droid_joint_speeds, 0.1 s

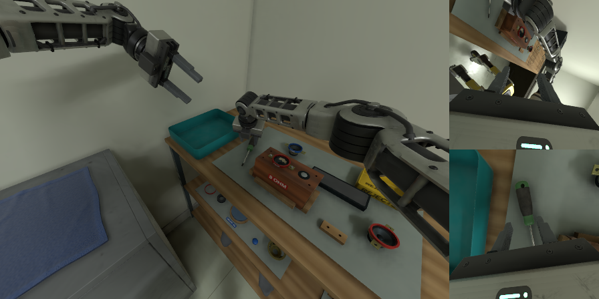R joints 87 7 -101 48 75 -71 69, 647 -100 909, 34 -15 -93, -39 -92 0, 50. L joints 119 27 -124 58 -4 87 1, 507 88 1172, -28 -77 -58, -19 -54 82, 58. Torso joints 413. Base. Head 0 40. Camera 125 1 1296, 77 1 -64, 1 -100 0

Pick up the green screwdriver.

[-0.15, 0.00, -0.01, -0.12, -0.07, 0.14, -0.06, 0.54, 0.00, 0.01, 0.00, 0.01, 0.00, 0.00, 0.00, 0.47, 0.000, 0.000, 0.000, 0.00, 0.00, 0.00]
